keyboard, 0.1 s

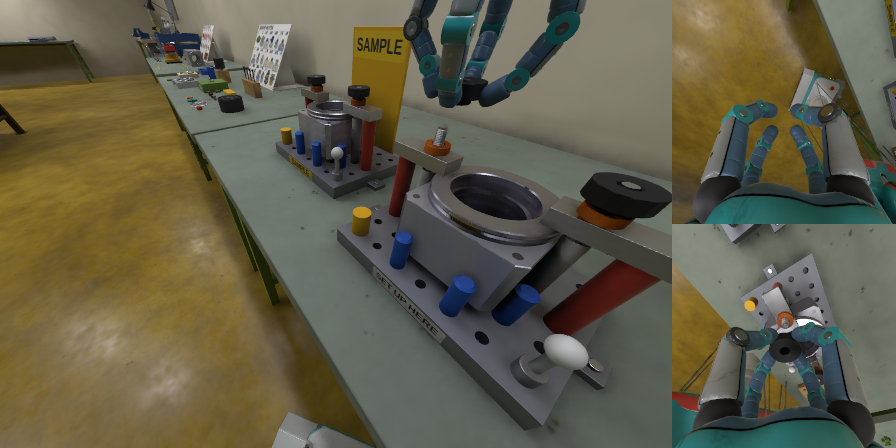R 99 35 207, 0 100 0, 78 0 -62, 27, tips 0 -19 122, 21 0 122, 0 22 122, -20 0 123. L -349 -75 278, 0 100 1, 72 0 70, 24, tips 0 19 123, 19 0 123, 0 -19 123, -19 0 124. Base. Camera 1034, 0 66 75, 100 0 0

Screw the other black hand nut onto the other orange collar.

R> f5 w5 x15
